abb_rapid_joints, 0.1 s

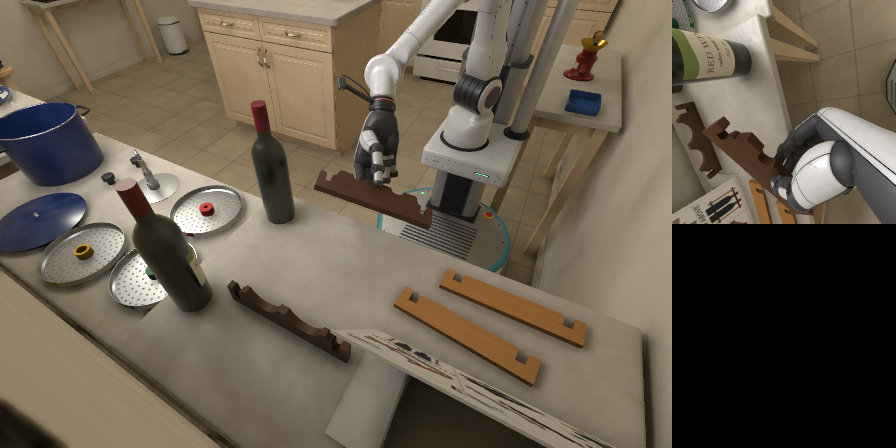R joints 24 1 123 50 45 56, 656 -69 104, 80 59 -13, 5 -27 -96, 10, tips 22 53 175, 33 84 177, 10 84 177, -14 61 79, -31 60 72. Torso joints 377. Base. Camera 1209 180 595, -58 -38 -72, -52 85 -3
MoveAbsJ [24.2,0.8,122.9,50.1,45.0,55.5], vmax, fine, tool0;
g_MoveTo 10.2;
Set_thumb [21.8,52.9,175.1];
Set_index [33.2,84.3,177.1];
Set_middle [9.6,84.4,176.8];
Set_ring [-14.2,61.4,78.9];
Set_little [-31.2,59.6,71.9];
Set_torso [376.6];
Set_base [0.0,0.0,0.0];

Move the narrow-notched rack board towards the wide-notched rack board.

MoveAbsJ [24.0,1.4,118.8,41.9,48.3,53.3], vmax, fine, tool0;
g_MoveTo 0.0;
Set_thumb [23.7,75.9,166.3];
Set_index [31.1,71.6,172.4];
Set_middle [8.1,72.8,171.9];
Set_ring [-14.4,61.8,78.6];
Set_little [-30.3,58.9,72.8];
Set_base [-0.1,0.1,0.0];
